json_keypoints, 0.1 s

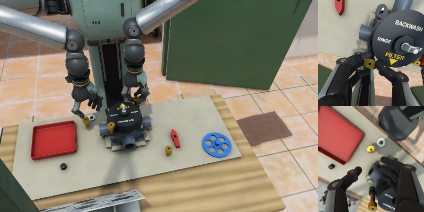R 448 -144 141, 0 0 -100, -65 76 0, 44, tips 0 -31 145, 23 31 147, 0 30 147, -23 31 147. L 433 54 156, -1 0 -100, 16 -99 0, 21, tips 0 17 144, 23 -9 143, 0 -21 147, -23 -8 143. Base. Camera 1189 -75 930, -65 20 -73, 25 97 4
{"right": {"points": [447.9, -143.4, 261.0, 468.5, -168.4, 141.0, 427.0, -119.5, 140.9], "thumb": [0.0, -31.5, 145.0], "index": [23.0, 31.2, 146.6], "middle": [0.0, 30.4, 146.6], "ring": [-23.0, 31.3, 146.6]}, "left": {"points": [433.8, 54.2, 275.6, 436.2, 33.7, 155.6, 429.8, 73.8, 155.5], "thumb": [0.0, 17.0, 143.6], "index": [23.0, -8.6, 143.4], "middle": [0.0, -21.3, 146.5], "ring": [-23.0, -8.4, 143.2]}, "base": [0.0, 0.0, 0.000]}

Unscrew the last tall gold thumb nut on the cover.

{"right": {"points": [466.2, -128.0, 282.5, 472.3, -160.4, 162.7, 459.0, -97.2, 162.4], "thumb": [0.0, -31.2, 144.9], "index": [23.0, 30.1, 146.5], "middle": [0.0, 30.5, 146.5], "ring": [-23.0, 30.2, 146.5]}, "left": {"points": [432.6, 56.3, 275.8, 440.7, 45.8, 155.8, 424.0, 66.2, 155.8], "thumb": [0.0, 12.0, 142.1], "index": [23.0, -13.7, 145.4], "middle": [0.0, -13.4, 144.5], "ring": [-23.0, -13.5, 145.3]}, "base": [0.0, 0.1, 0.000]}
